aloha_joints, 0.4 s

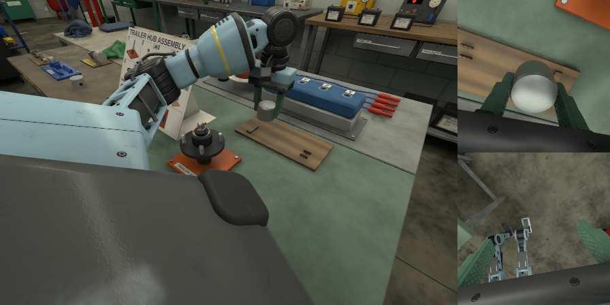R joints 10 137 42 101 134 -92 37, 444 -297 315, 0 0 -100, 0 -100 0, 110. L joints 99 74 -48 93 84 -110 -132, 472 521 132, 1 1 -100, -55 84 1, 52. Torso joints 350. Base. Head 67 42. Camera 166 77 437, 29 69 -67, 92 -39 0
[1.722, 1.299, -0.843, 1.622, 1.466, -1.921, -2.298, 0.48, 0.175, 2.387, 0.733, 1.755, 2.344, -1.603, 0.650, 1.00, 0.350, 0.000, 0.000, 0.000, 1.173, 0.731]

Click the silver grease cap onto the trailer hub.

[1.654, 1.590, -0.782, 1.910, 1.687, -1.881, -2.222, 0.39, 0.175, 2.387, 0.733, 1.755, 2.344, -1.603, 0.650, 1.00, 0.350, 0.000, 0.000, 0.000, 1.173, 0.731]
